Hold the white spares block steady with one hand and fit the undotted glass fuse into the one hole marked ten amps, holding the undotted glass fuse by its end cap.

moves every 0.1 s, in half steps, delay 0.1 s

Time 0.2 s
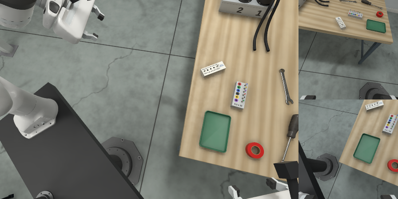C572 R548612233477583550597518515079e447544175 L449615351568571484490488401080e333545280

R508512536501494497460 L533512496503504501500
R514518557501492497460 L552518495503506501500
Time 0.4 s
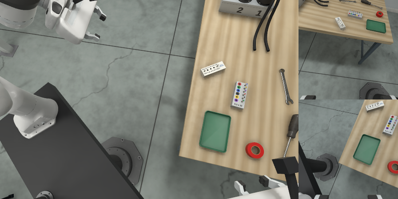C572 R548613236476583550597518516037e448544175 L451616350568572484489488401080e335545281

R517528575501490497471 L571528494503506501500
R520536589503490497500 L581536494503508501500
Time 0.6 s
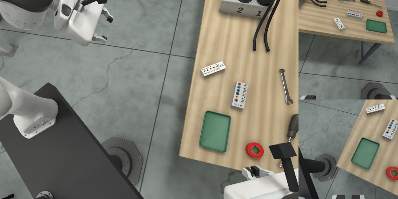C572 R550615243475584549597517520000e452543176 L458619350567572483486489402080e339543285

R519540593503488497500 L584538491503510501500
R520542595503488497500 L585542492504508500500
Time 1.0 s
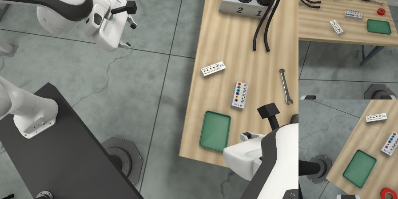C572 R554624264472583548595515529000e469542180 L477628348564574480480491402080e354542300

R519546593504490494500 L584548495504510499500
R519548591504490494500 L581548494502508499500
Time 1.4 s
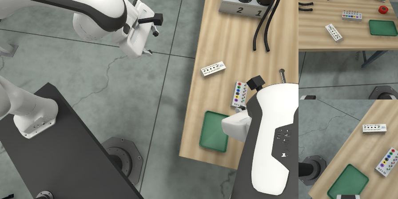C572 R559634285470583547592511538000e489546186 L496638347563574477472493404080e371546315

R521552591505488496500 L581552494504510499500
R519552591505488496500 L581550494504510499500
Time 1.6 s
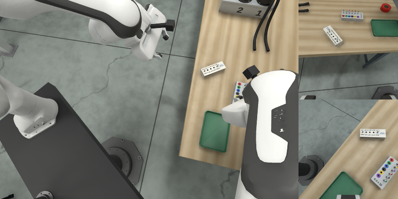C572 R561640295469583546590510543000e499550190 L505644346561575476469495405080e379551320

R521554591505490496500 L581550494504508499500
R520554589505490496500 L582550489504508499500
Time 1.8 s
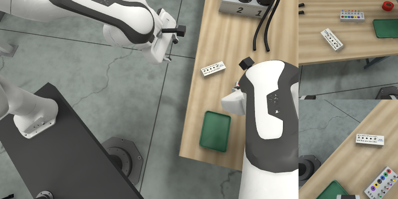C572 R563646305467583545587508548000e507556195 L514650346560576474465496406080e387556325

R520554589505488496500 L582550489504508499500
R520556589505488496500 L582550489503510497500
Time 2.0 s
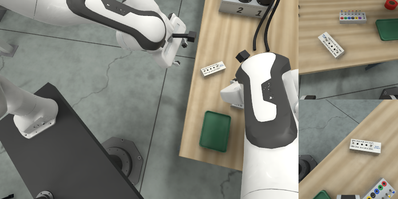C572 R565651315466583545585507552000e514564201 L523655344559576473462497408080e395563328

R518554583505490496500 L577546487503510497500
R517550577505490496500 L570542487504508499500
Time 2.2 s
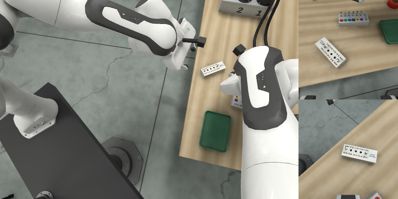C572 R567658325465583544583505556000e519573209 L532661343558576471458498409080e402571329

R516544567505490496500 L564534488504508499500
R513540560505492496500 L556530489501506497500
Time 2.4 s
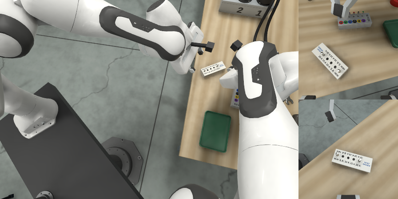C572 R569663333464582544580503560000e522582215 L540666341557577470455499411080e408578329

R510532548503494497500 L544524491501504497500
R510524537503494497500 L536516492501504497500
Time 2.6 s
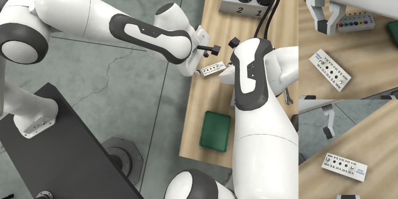C572 R570667339463582544578502562000e524591220 L545669340556577469453499412080e413585329

R508518525504496499500 L526510494501504497500
R502512516502498499500 L516506498
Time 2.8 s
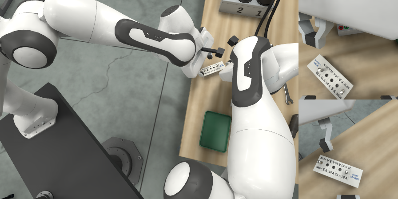C572 R571669343463582543577501564000e524598224 L549671339556577468451499413080e416590328

R501504508 L508502499
R501500504
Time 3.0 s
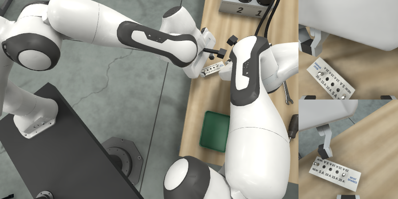C572 R571671344463582543576500565000e523601226 L551671339556577468451500413080e417593328

hold
hold
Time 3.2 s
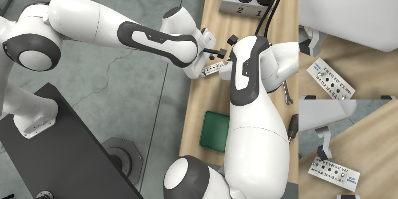C572 R571670344463582544576500565000e523602226 L551671339556576468451500413080e417593328

R498504501 L501500502500500500460
R498512507 L498506507500500500460
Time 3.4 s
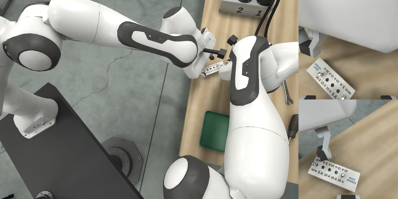C572 R571671344463582544576500565000e523602226 L551671339556576468451500413080e417593328

R497526514 L495514515501500502460
R496538512 L495524515
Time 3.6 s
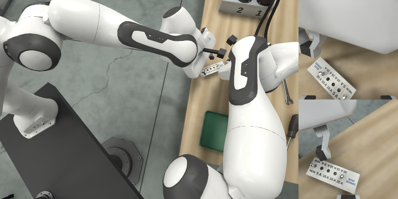C572 R571672346463582544576500565000e523603227 L550672340556577468451500413080e417593328

R498542507502500499500 L497528510
R500538504 L500526504500500500460
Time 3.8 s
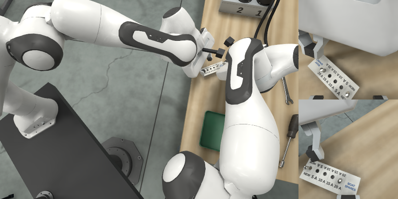C572 R571677347463582544576500565000e523607228 L550675342555577468450500413050e417595329

R497532503 L500520504
R501520502 L498514501
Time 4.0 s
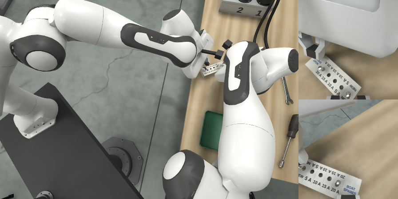C572 R570681347463582544576500565000e523610229 L550678342555577468450500413021e418596329

R502512499 L500510500
hold
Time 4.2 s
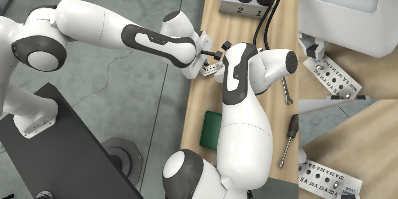C572 R571683347463582544576500565000e523612229 L550679342555577468450500413021e418597329

hold
R500500500
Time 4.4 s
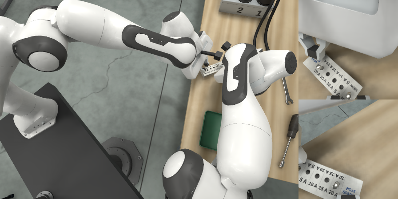C572 R570683347463582544576499565000e523612229 L550679342555577468450500413021e418598329

L500500500
hold
R500504500 L499506498
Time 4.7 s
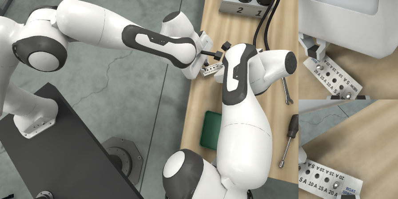C572 R570683347463582544576499565000e523612229 L550679342555577468450500413021e418598329

R500508500 L499512498
R500510500 L499514498
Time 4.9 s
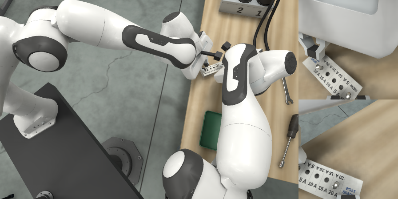C572 R570684347463582544576499565000e523612229 L550680342555577468451500413021e418598329

R500508500 L500510500
R500508500 L500508500
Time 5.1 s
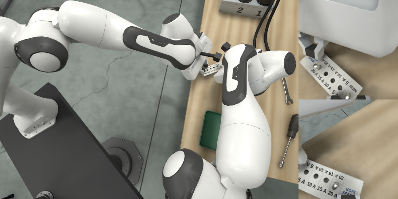C572 R571684347463582544576499565000e523613229 L550682342555577468451500413021e418599329

R500510500 L500508500
hold
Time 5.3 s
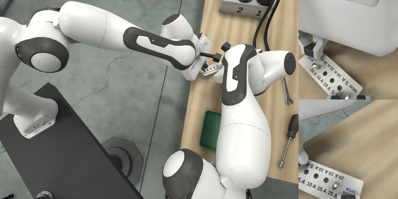C572 R571684347463582544576499565000e523613230 L550683342555577468451500413021e419599329

hold
hold
L503500501500500500495
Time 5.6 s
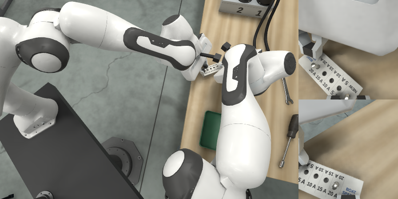C572 R571684347463582544576499565000e523613230 L550683342556577468451500413021e419600329

hold
L501500502
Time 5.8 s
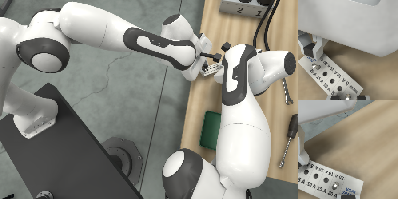C572 R571684347463582544576499565000e523613230 L550683342556577468451500413021e419600329

hold
L500500500500500500495
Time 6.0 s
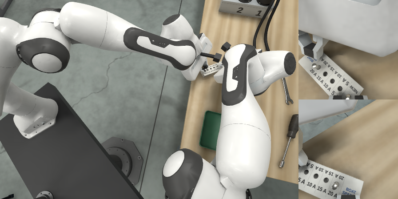C572 R571684347463582544576499565000e523613230 L550683342556577468451500413016e419600329

hold
L500500500500500500497
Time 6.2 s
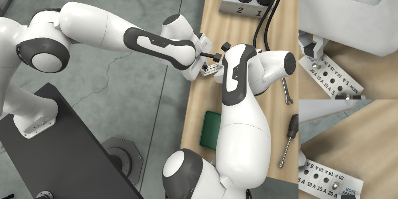C572 R571684347463582544576499565000e523613230 L550683342556577468451500413011e419600329

hold
L500500500500500500497
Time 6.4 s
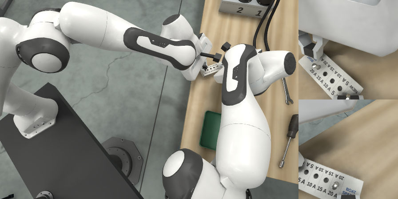C572 R571684347463582544576499565000e523613230 L550683342556577468451500413006e419600329

hold
hold
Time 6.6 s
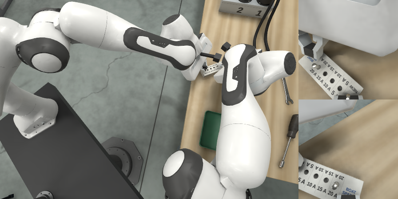C572 R571684347463582544576499565000e523613230 L550683342556577468451500413005e419600329

L501496502
L501490502
L500486500500500500505
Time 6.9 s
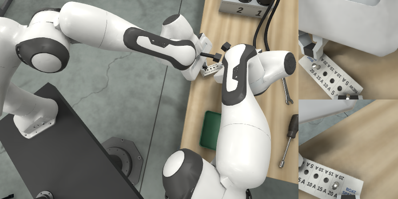C572 R571684347463582544576499565000e523613230 L550682342556577468450500413004e419600329

L500486500
L500486500
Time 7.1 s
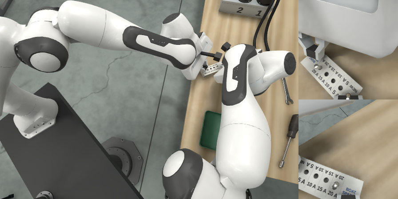C572 R571684347463582544576499565000e523613230 L550681342556577468450500413004e418599329

L503486501
L505488502
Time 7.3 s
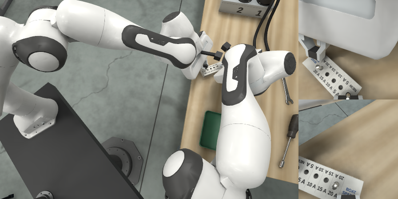C572 R571684347463582544576499565000e523613230 L550679342556577468450500413005e418598329

L510492505
L520496507
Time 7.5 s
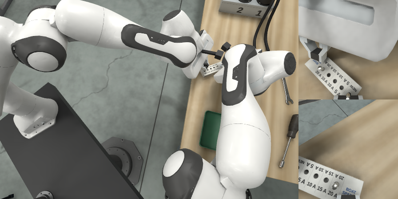C572 R571684347463582544576499565000e523613230 L550678342555577468451500413005e418597329

L529500508
L529504508
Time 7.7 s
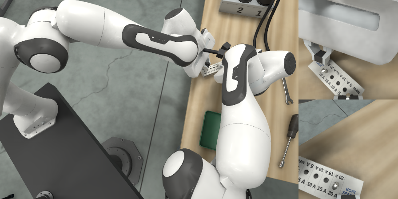C572 R571684347463582544576499565000e523613230 L552677343555577468450500413005e419600329

L523504508
L514506508
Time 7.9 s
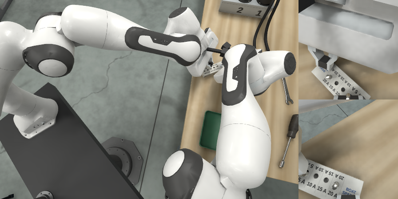C572 R571684347463582544576499565000e523613230 L556677344555577468450499413005e421605328

L507506502
hold
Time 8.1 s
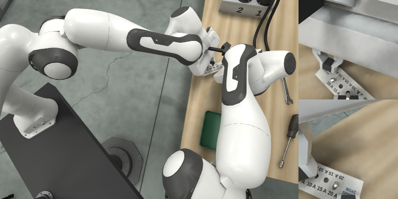C572 R571684347463582544576499565000e523613230 L557678345555577468450500413005e421608328

hold
hold
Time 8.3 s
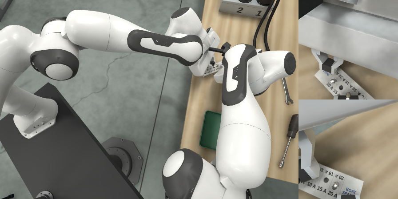C572 R571684347463582544576499565000e523613230 L558678345555577468450500413005e421608328

hold
L500502500
L498504501
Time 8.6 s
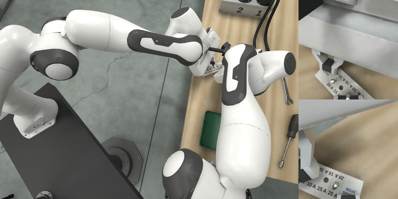C572 R571684347463582544576499565000e523613230 L558678345556577468450500413005e421608328

L498506501
L500504500
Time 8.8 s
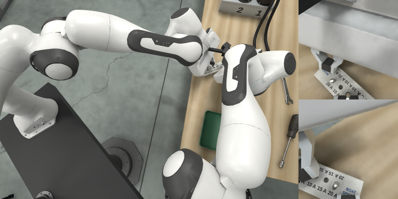C572 R571684347463582544576499565000e523613230 L557679345556577468451500413005e421608328

L502504499
L500506500
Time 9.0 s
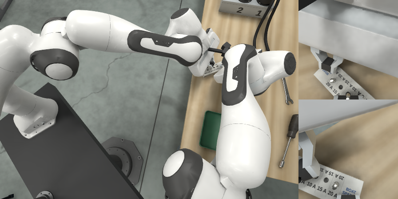C572 R571684347463582544576499565000e523613230 L557679345556577468451500413005e421608328

L500510500
L500510500
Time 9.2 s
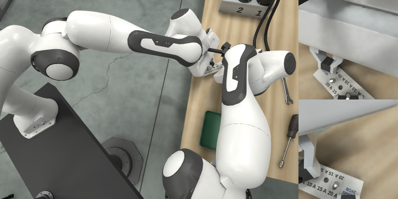C572 R571684347463582544576499565000e523613230 L557680345556577468450500413005e422609328

L500510500
L500510500
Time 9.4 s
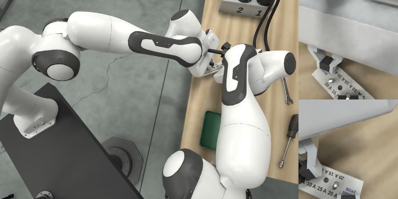C572 R571684347463582544576499565000e523613230 L557681345556577468450500413005e422610328

L500510500
L500510500
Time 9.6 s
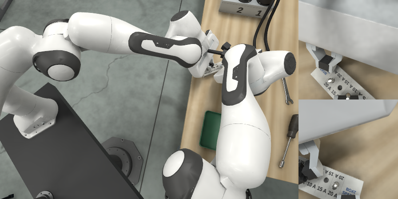C572 R571684347463582544576499565000e523613230 L557682345555577468450500413005e422610328

L501506502
hold
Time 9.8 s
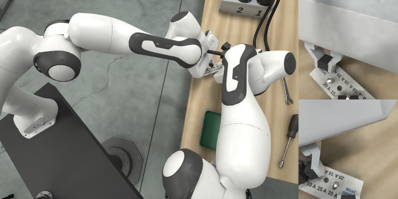C572 R571684347463582544576499565000e523613230 L557683345556577468450500413005e422611328

L500504500
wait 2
L500504500500500500516
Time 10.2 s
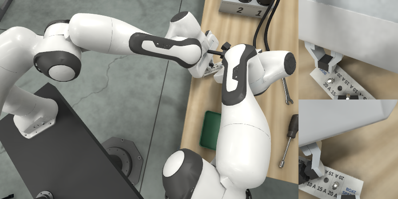C572 R571684347463582544576499565000e523613230 L557683345556577468450500413005e422611328

hold
hold
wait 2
